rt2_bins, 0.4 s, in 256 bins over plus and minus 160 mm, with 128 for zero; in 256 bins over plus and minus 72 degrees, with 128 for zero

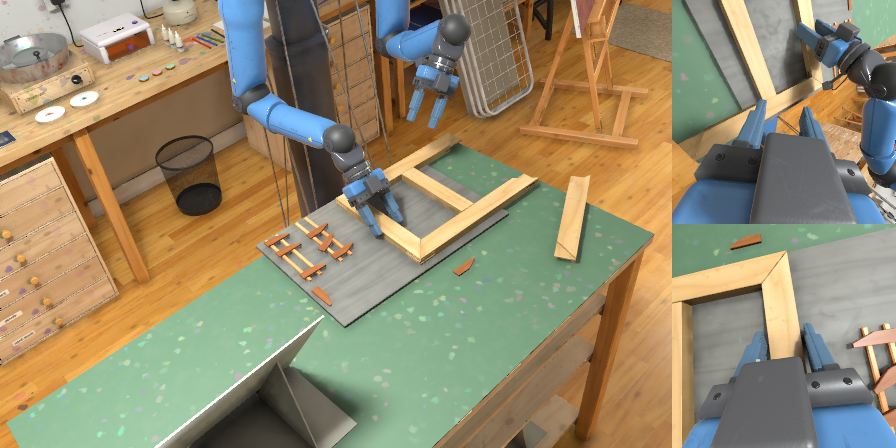R 467 -167 34, 66 3 -75, 5 -100 0, 55. L 347 51 164, 14 -60 -79, -43 -75 50, 49. Base. Camera 1387 -830 1028, -66 38 -65, 58 81 -11

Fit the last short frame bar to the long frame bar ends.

0 108 164 182 146 143 143 107 196 164 111 132 113 117 97 128 128 128
